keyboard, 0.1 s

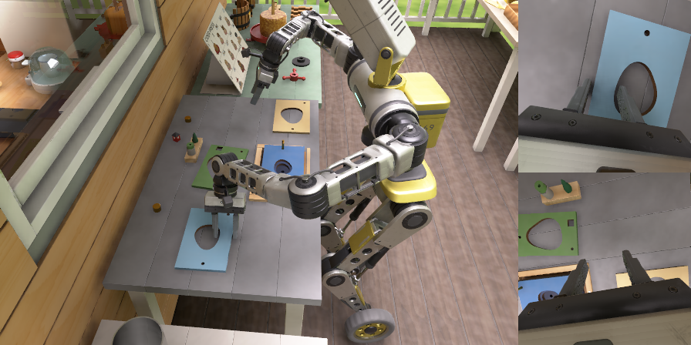R -29 787 1270, -38 93 1, 2 0 100, 58. L -111 940 776, -4 91 -41, -100 0 9, 45. Base. Camera 956, -1 67 74, 100 2 0

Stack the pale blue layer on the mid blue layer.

L> x45
